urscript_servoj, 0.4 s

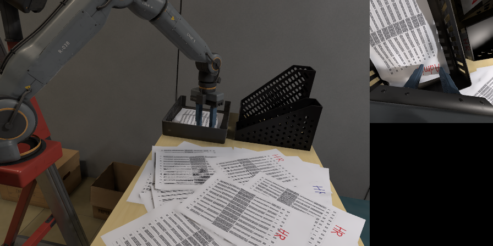R joints -47 37 90 -4 52 171, 541 467 769, 5 -3 -100, 86 -51 6, 53. Torso joints 474. Camera 621 -510 1225, -15 90 -40, 98 19 6
servoj([-0.8240, 0.6541, 1.5653, -0.0718, 0.9115, 2.9792])
rq_move(150)
set_torso([0.474])

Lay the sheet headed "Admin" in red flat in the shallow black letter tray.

servoj([-0.8166, 0.6566, 1.5664, -0.0829, 0.9028, 2.9788])
rq_move(126)
